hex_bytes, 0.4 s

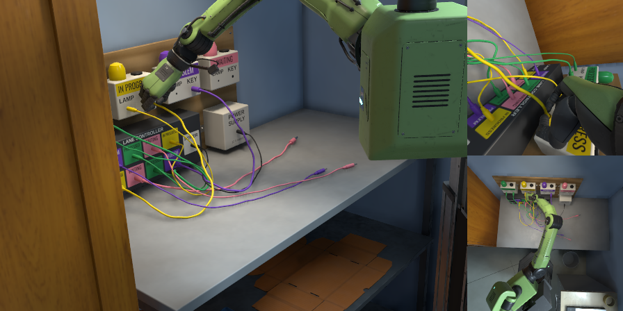R -239 413 1472, -39 76 53, -63 20 -75, 0, tips 19 35 105, 19 57 107, 7 43 69, -10 41 62. Base. Camera 1455, -2 36 93, 100 6 0

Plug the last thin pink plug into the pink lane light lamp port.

79B83D65F68881380DDA17FA7DB7F27F98237FE7F37FE8178007FC80C800800800
